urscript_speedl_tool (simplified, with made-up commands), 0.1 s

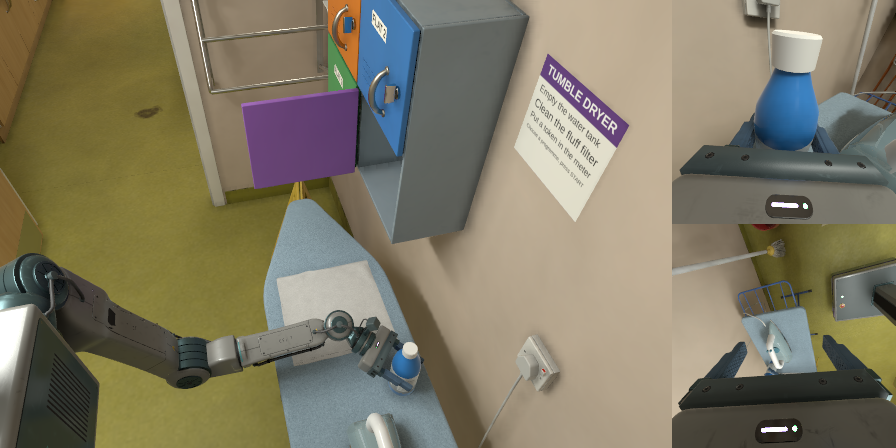R 1 767 -53, 20 95 25, -97 22 -6, 110. L 194 1078 508, 85 26 -45, -47 0 -88, 65. Camera 2043, 1 74 68, 100 -1 0

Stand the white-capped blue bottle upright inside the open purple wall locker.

right: speedl(in_tool([0.000, 0.000, 0.000, 0.00, 0.00, 0.00]), a=5)
right: rq_move(0)
left: speedl(in_tool([0.124, -0.022, -0.074, 0.17, 0.00, -0.04]), a=5)
left: rq_move(118)
